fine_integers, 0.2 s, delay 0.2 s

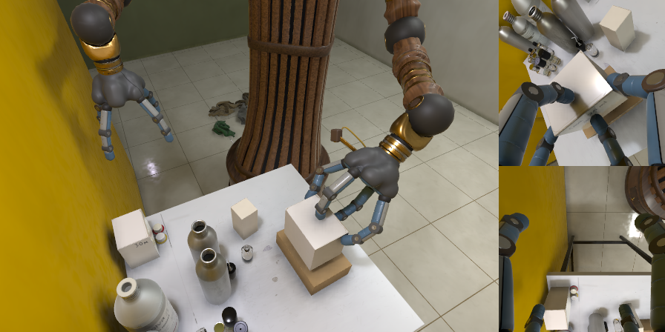R 673 -257 205, 0 0 -100, 0 100 0, 195, tips 0 -110 179, 109 0 179, 0 109 179, -109 0 179. L 765 305 165, 52 -49 -70, -68 -73 0, 106, tips 0 62 179, 29 0 176, 1 -64 179, -32 0 177. Camera 1166 278 696, -66 -26 -71, -34 94 -3
67287,-25741,20525,3,-31394,-9,19540,0,-10957,17894,10937,2,17899,0,10937,17900,-10937,2,17900,76490,30530,16515,24775,-9831,10362,10627,0,6223,17891,2914,24,17619,55,-6364,17897,-3247,19,17716

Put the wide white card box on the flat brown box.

67263,-25748,20535,2,-31406,-12,19540,0,-10955,17894,10935,2,17900,-1,10935,17900,-10935,2,17900,76088,31058,14686,24566,-9816,10825,9149,0,4722,17495,1415,100,16921,249,-4264,17397,-1848,117,17210
